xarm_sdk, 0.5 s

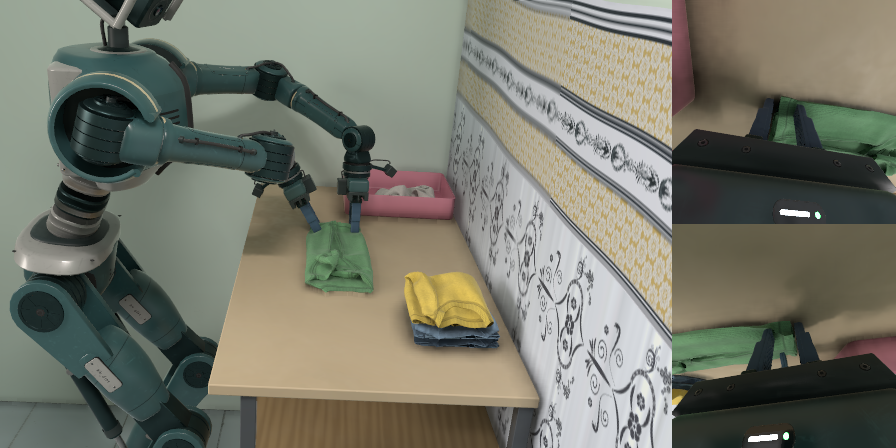R 424 199 17, 50 -3 -86, -2 100 -5, 30. L 518 202 15, 1 -12 -99, 2 -99 12, 30. Base. Camera 340 -1390 646, 8 93 -37, 100 -6 6
right.set_servo_cartesian([424.3, 199.2, 16.9, -176.6, 30.2, -177.0])
right.set_gripper_position(229)
left.set_servo_cartesian([518.3, 202.3, 15.5, 173.2, -0.3, 1.1])
left.set_gripper_position(230)
base.move(0.0, 0.0, 0.0)

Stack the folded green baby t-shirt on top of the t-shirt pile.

right.set_servo_cartesian([424.1, 196.9, 14.9, -176.9, 29.8, -177.2])
right.set_gripper_position(152)
left.set_servo_cartesian([518.6, 200.9, 11.8, 172.9, 0.0, 1.1])
left.set_gripper_position(153)
